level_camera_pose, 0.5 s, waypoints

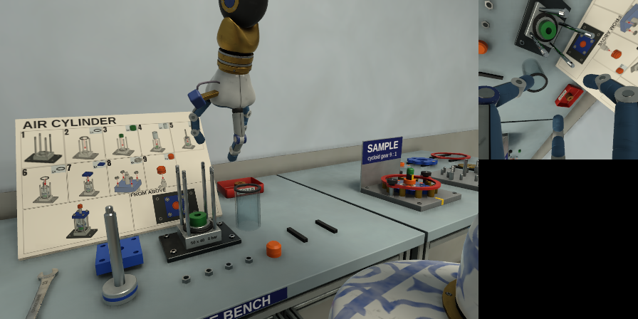R -34 71 542, -18 90 40, -38 -44 82, 77, tips 0 -46 146, 41 23 146, -41 23 146. Base. Camera 1126, -1 20 98, 100 4 0
R492518386482590540462456582077t500500500i500500500m500500500 B500500500

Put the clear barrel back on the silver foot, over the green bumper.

R503529394495599509458489590079t500499500i501501501m499500500
